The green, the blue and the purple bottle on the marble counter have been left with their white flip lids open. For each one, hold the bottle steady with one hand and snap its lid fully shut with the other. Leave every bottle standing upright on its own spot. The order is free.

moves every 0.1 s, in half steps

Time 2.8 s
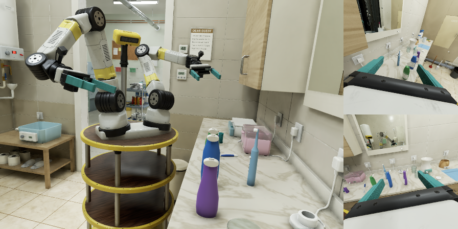C511 R450516429593523472474489404110e407446513 L552504539529534410404511473110e452471634

R500502502500500500480 L500502500500500500460
R506506499 L497504484504504497460
R517516494500500502500 L494508460506510491460
R528524488502500502500 L490512435509514486500
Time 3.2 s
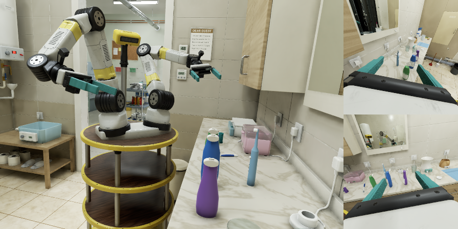C511 R452518428593523473474490404090e407446512 L551505533526535410404517478102e455470635

R536530484503500504500 L488516413513518483500
R539536484 L486518403514522481460
R541536483503500504500 L486518403514524479460
R541536483503500504500 L486516403514522479460
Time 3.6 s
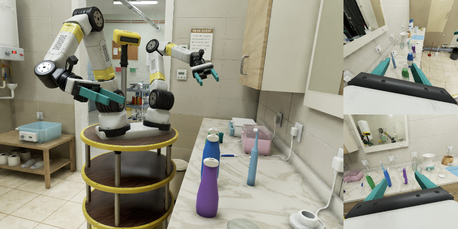C511 R461526424593526474475491404090e407448506 L548508511517543411405532497070e472462632

R539534482503500504500 L488516402516522478460
R539534484503500504500 L486518403516522478460
R539534484503500504500 L486518403514522479460
R539536484503500504500 L486516403514522479470
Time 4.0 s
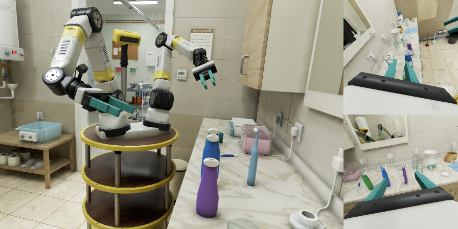C511 R469532420592529475476493403090e408450499 L545511492511550414412545515027e489452618

R541534483501500504500 L488516402514522479500
R540534486501500504500 L488518404514522479500
R540536486503500504500 L486518405514522479500
R540536486503500504500 L486518405514522479500
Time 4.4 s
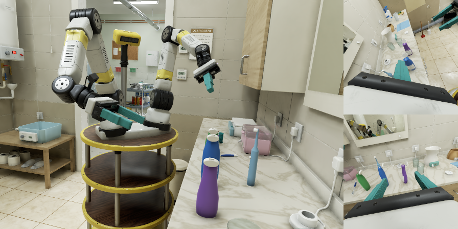C511 R480541416592532476476494403090e410453491 L542516467504560420427556538000e499446597

R539534484503500504500 L486518405514522479500
R540534486503500504500 L489518406514522481500
R540536486503500504500 L489520406514522481500
R538534486503500504500 L487520407514522479500
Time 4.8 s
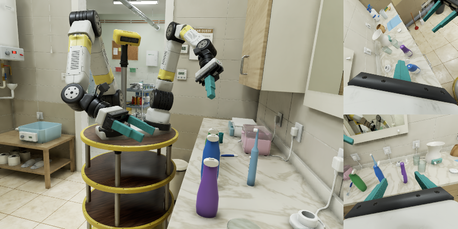C511 R489549412591535477477496403090e413457483 L540520445501569427444561557000e506444574

R538534486 L487520407514522479500
R540536488501500504500 L489520406514522479500
R542536487503498504500 L491522406514522479500e504522393
R540534488503498504500 L491524408514522479500
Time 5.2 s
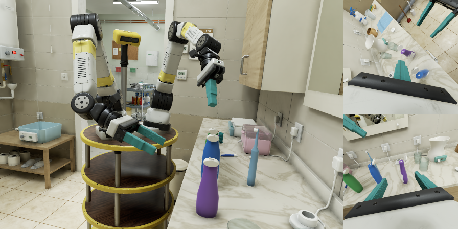C511 R498557408590537478478497403090e417462475 L537525424501577436466561572000e509448551

R538536486503500504500 L489524406514522479500
R538536488503500504500 L491526408514522479500
R541536490501500504500 L489528408514522479500
R541536490501500504500 L490530410514522481500
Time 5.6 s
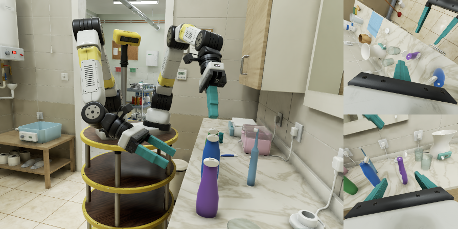C511 R507565405589540479478498402090e422467468 L535531403504584445489555583000e508458527

R539536490503500504500 L491534410514522481500
R539536492503500504500 L492540412514522479500
R539538492503500504500 L492546414514522479500
R535534493 L494550432510520481500
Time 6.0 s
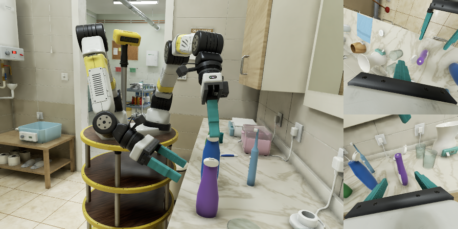C511 R516573402588543481479500402090e428473462 L533541383508589455511544589000e507478502

R530528496500500502500 L497552458507516484500
R518516498500500502500 L500536480504510489500
L501516494
R500500502
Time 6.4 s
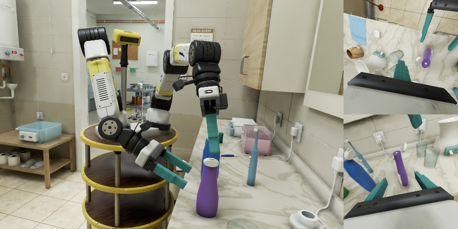C511 R519576402588544481479500402090e430476459 L533547379511590457520540589000e506489494

hold
L498498502500500500500
hold
hold
R499500504 L501502504
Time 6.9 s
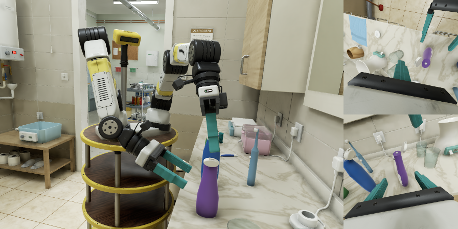C511 R519576402588544481479500402090e430476459 L532547379511590457520540589000e506489494

hold
hold
R504504501
R523514495 L500508502
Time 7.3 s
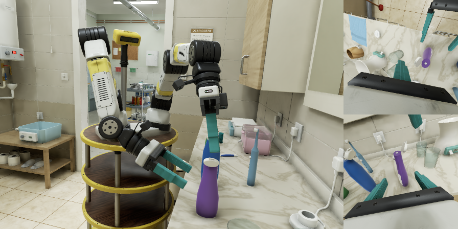C511 R520576402588544481479500402090e431476459 L533547379511590457520540589000e506488494

R547526488 L500516502
R568538484 L500524502
R580544483500502500460 L501528504498500500500
R573540487500502500460 L502532508
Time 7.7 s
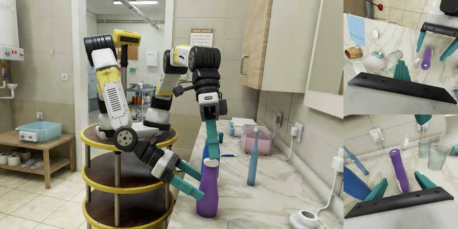C511 R534584398588544481479500402090e439485453 L533552379511589457520541589000e506488494

R557530490500500500460 L502530508
R532516495 L499526506
L499520506
R500500502498502500464 L499510504
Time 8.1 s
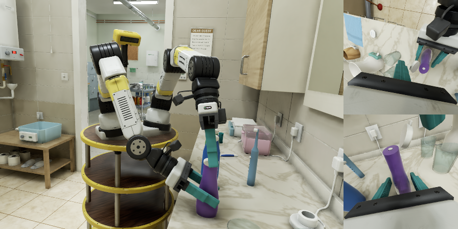C511 R542588396588544481479500402052e444490451 L533557380511589456520541589000e506487495

L501504504
R498500502500500500500
hold
hold
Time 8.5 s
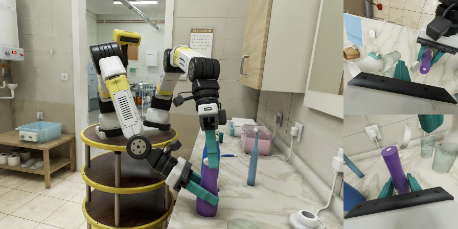C511 R542588396588544481478500402043e444490451 L533558380511589456520541589000e506487495

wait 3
L499500504
hold
R500500502 L498500502
hold
hold
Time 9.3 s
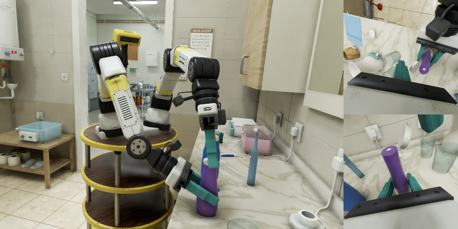C511 R542588396588544481478500402043e444490451 L533558380511589456520541589000e506487495

L503502516
L506500529
L509490535
L508484537
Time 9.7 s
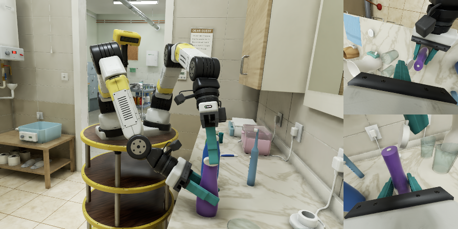C511 R542588396588544481479500402043e444490451 L534557386511589456520541589000e506482499

L510488541
L513496544
L513504542
L509508535
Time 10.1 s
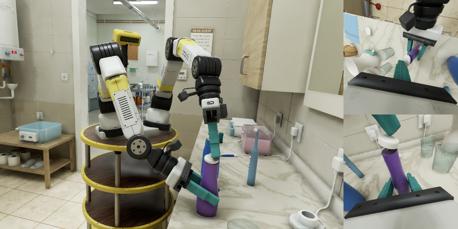C511 R542588396588544481478500402043e444490451 L537556394511589456520541589000e507474506

L504512522
L502516508
L498516500
R498500502 L500516500
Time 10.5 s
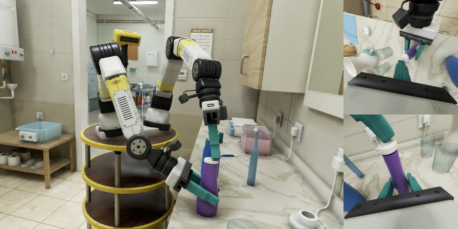C511 R542588396588544481478500402043e444490451 L538558396511589456520541589000e508473507

L500516500
hold
hold
R498500502498500500540 L500496500
R498500502498500500540 L500480502
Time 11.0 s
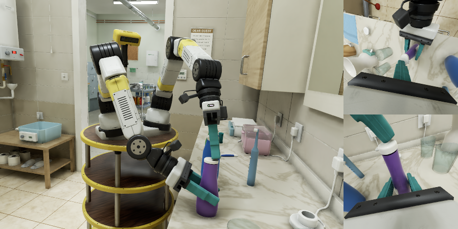C511 R542588396588544481478500402043e444490451 L538557396511589457520541589000e508473507

R498500502500500500540 L501470506500498498500
R498500502500500500540 L500470512502498498500
R500500502500500500540 L501472526504500499500
R496498503500500500536 L506474538506500501500
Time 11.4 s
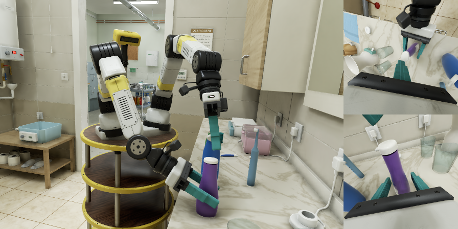C511 R542588396588544481478500402066e444490451 L538552397512590457519540590000e507470510

R477490509500496500500 L507476543506498501500
R454478516498494500500 L507480545506498499500
R434466528498492500500 L508482549506498499500
R425458542500490500500 L508484549506498499500
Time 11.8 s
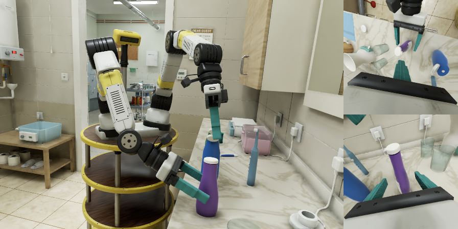C511 R533583400588544484482499402091e438484454 L540546408513592462518535592000e507464517

R428456558502490500500 L506486548506498499500
R444460573500488500500 L506488548
R467468587500488500500 L507492542504500501500
R488474599500488500500 L505494534504498501500
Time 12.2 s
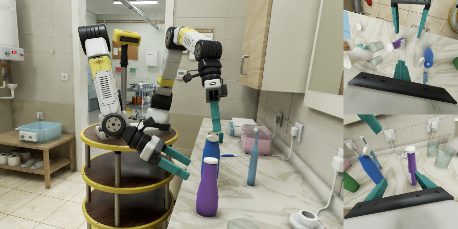C511 R521574415589544491490500401091e429473462 L542543418513593465518532593000e507460523

R511484602500488500500 L502498518
R529492598502488500500 L500500508502500500500
R535500581502490500500
R531502561500494500500
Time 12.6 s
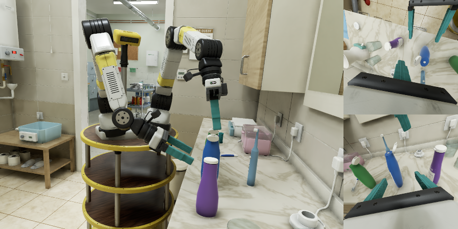C511 R525572435590544498498500400091e431467468 L542543420513593467517531594000e507459524

R517502533500496500500
hold
R500502502
R500500502
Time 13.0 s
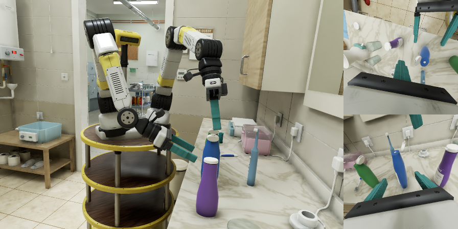C511 R528572439590544499499500400091e432467469 L542543420513593467517531594000e507459524

R502502502 L498502502
R523512501 L498508502
R547524502 L499516504
R570536504 L499524506
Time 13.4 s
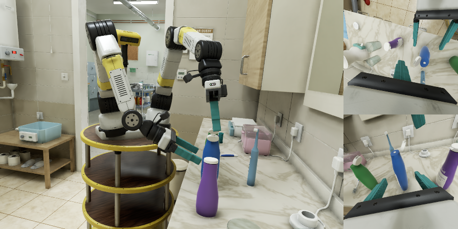C511 R532574439590544500499500400091e435470466 L542544420513593467517531594000e507459524

R580540504500500500460 L500526508
R574538503498500500460 L500528508
R558528502498500500460 L500528508
R529516502 L499524506
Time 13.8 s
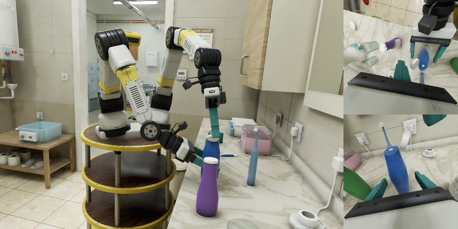C511 R549582439590544500500500400091e446478461 L542551422513593467517531594000e507459524

R507506503500502500500 L499518506
R500500502500502500462 L499510504
hold
hold
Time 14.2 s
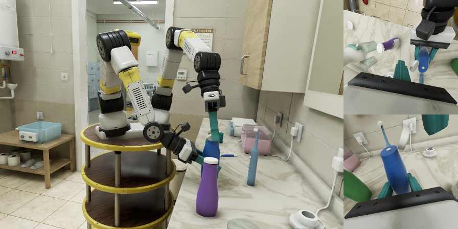C511 R550583439590544499499500400044e447479460 L542553422513593467517531594000e507460523

hold
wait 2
L503502516
L506500529
L505490536
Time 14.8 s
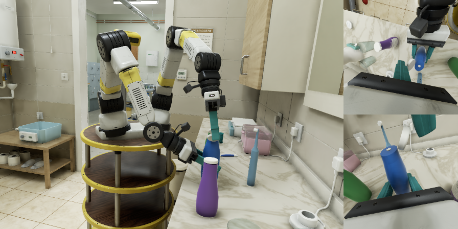C511 R550583439590544499499500400044e447479460 L543553426513593467517531594000e507458526

L506484538
L509488541
L511496543
L510504539
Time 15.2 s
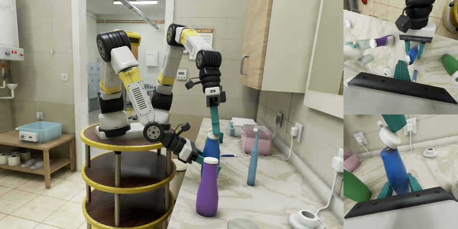C511 R550583439590544499499500400044e448479460 L545551434513593467517531594000e508454533

L509510533
L504514518
L499518506
L500516500
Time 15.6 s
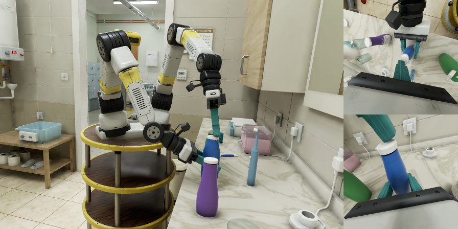C511 R550583439590544499499500400044e447479460 L546553437513593467517531593000e509453535

L500516502
hold
hold
R498500502500500500540 L500496502
R498500502500500500540 L500480502
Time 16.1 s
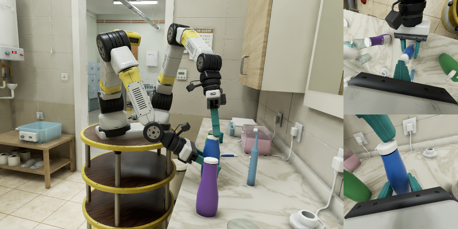C511 R550583439590544499499500400044e447479460 L546553437513593467517531593000e509453535

R498500502500500500540 L499472506
R498500502498500500540 L501474516502500498500
R498502500498500500527 L504480530504500497500
R494500501500498500500 L504488540504500499500
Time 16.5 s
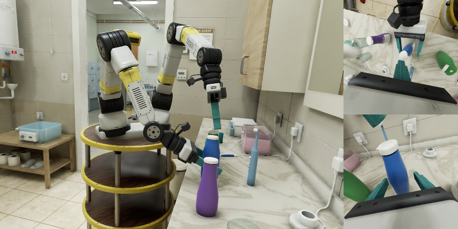C511 R550583439590544499499500400090e448478461 L547547441514594468517529594000e508452539

R476490503500494500500 L505494546504500499500
R454478505500492500500 L508500547504500499500
R431468514500488500500 L506500548504500497500
R420462527500484500500 L506504548505500497500
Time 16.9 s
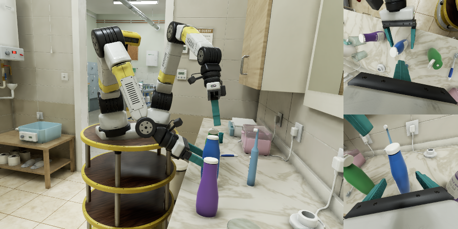C511 R541578440590544504505500400097e440474463 L549546451515594471518527595000e508449546

R421464545502482500500 L506506548506500499500
R436470564502480500500 L508508547504498499500
R464484583500480500500 L506506540504498499500
R494500597500482500500 L502506530
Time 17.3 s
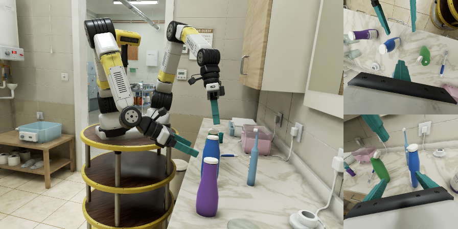C511 R528572454588544517519500402097e432466469 L550548460516595474517523596000e508447552

R518512598500482500500 L502506518
R535520591500482500500
R539522571500484500500
R535518550500488500500 L498500502
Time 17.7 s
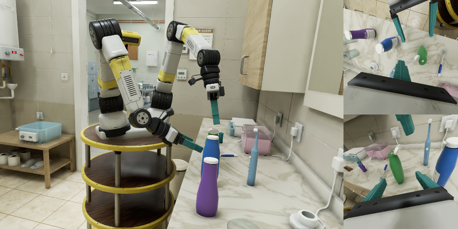C511 R534575472585544528531500405097e438468469 L551548462516595474517523596000e508447553

R520512527
hold
hold
hold
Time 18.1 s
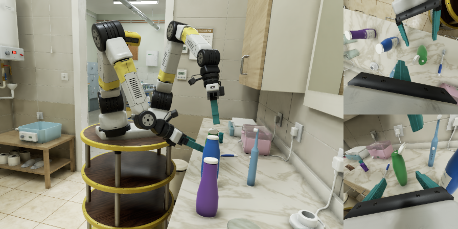C511 R537576476585544530533500406097e440469468 L550548462516595475517523596000e508447553

R522512510 L498508502
R547526519 L499516504
R567536527 L499524506
R574542530500500500460 L499528506
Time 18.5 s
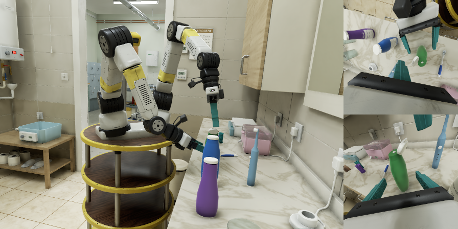C511 R549583480585544530534500406097e448474465 L550552463516595474517523596000e508447553

R567538527500500500460 L499528506
R554528522500500500460 L500528508
R529516512 L500524508
L499518504
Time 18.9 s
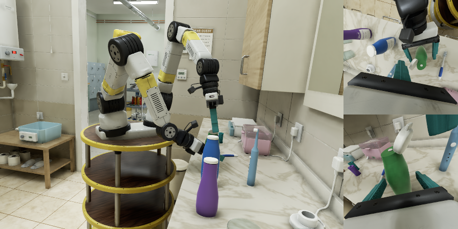C511 R558588483584544531534500406097e458481463 L551557464516595474517523596000e508448551

L499510504
L498504502
hold
R498500500500500498467
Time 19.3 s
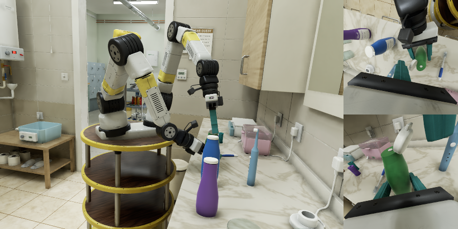C511 R558588483585544530534500406057e458481463 L551558464516595475517523596000e508448550

hold
hold
hold
hold
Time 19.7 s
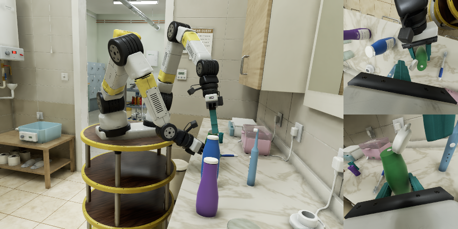C511 R558587483585543530534500406050e458481463 L551558464516595475517523596000e508448550

L503502514
R498502502500500500494 L503500526
L505492534
L506486538
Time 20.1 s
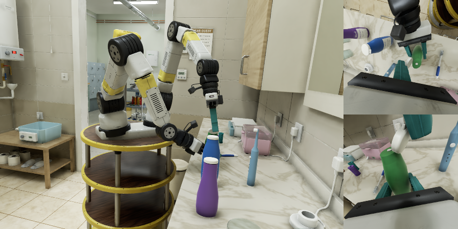C511 R558587483585543530534500406050e458481463 L552557469517595474517523596000e508447554

L509488541
L510496541
L510502537
L507508531
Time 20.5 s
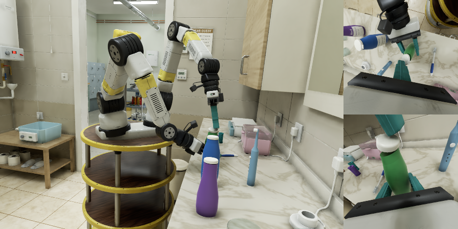C511 R558587483585543530534500406050e458481463 L554556478516595474517523596000e508446562

L504514518
L501518506
L498518500
L498514500
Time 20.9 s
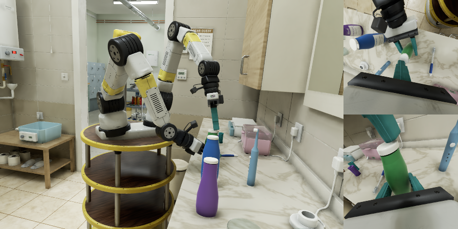C511 R558587483585543530534500406050e458481463 L554558479516595474517523596000e509446562

L498514502
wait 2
R498502502500500500540 L498496500
R498502502500500500540 L498478500
R500502502500500500540 L498464500
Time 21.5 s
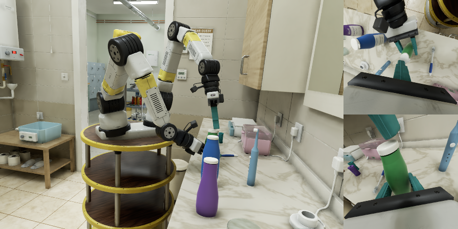C511 R558587483585543530534500406050e458481463 L555556479516595475517523596000e509445563

R500502502500500500540 L498460502500500498540
R500500502500500500540 L497450505500500498540
R496498499500500500531 L493442508500500500540
R478490494 L492438512500500500540
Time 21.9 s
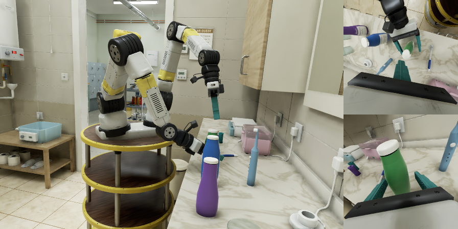C511 R558587483585544530534500406090e458481463 L554545480517595474517523596003e507445569

R459480488 L491440514500500500540
R441468484 L489440515500500500540
R429460484 L489442517502500500540
R424456487 L489452517502500500540
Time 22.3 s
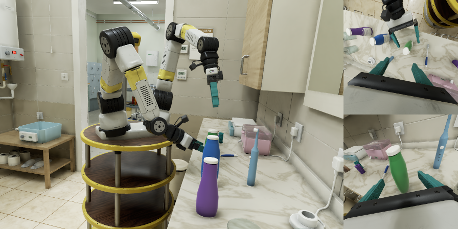C511 R548582480585544530533500406110e448473465 L552533482517595474518523596075e505444578

R427456493 L489466515500500500526
R439462500 L494482509
R454470505
R474484503
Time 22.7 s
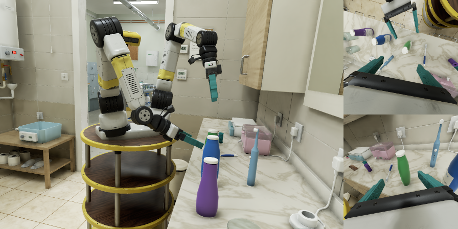C511 R532572479585544530533500406110e437464472 L551526485517595475518522596110e505444581

hold
hold
L498500502
hold
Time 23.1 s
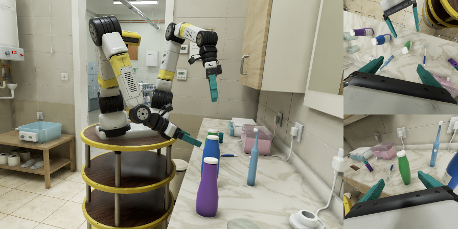C511 R531571479585544530534500406110e436464473 L551526485517595475518522596110e505444581

hold
hold
hold
hold
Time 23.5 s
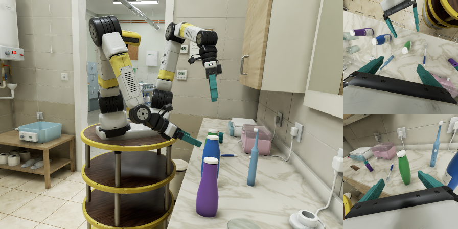C511 R531571479585544530534500406110e436464473 L551526485517595475518522596110e505444581

done
